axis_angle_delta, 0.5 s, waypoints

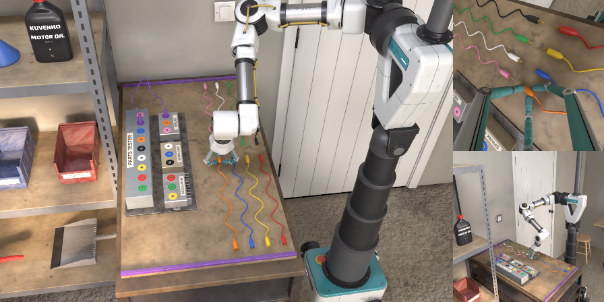R 503 -174 27, -2 -41 -91, 3 91 -41, 20, tips 0 -17 199, 15 8 199, -14 8 199. Base. Camera 682 1005 1229, -12 -71 -70, -99 15 2

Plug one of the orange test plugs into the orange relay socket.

position: -0.1 -0.6 -0.3; rotation: -0.99 0.07 -0.11 0.9; gripper: 1.3; thumb: 0.0 -0.1 0.0; index: -0.5 -0.3 0.1; middle: 0.5 -0.3 0.1
base: 0.0 0.0 0.0
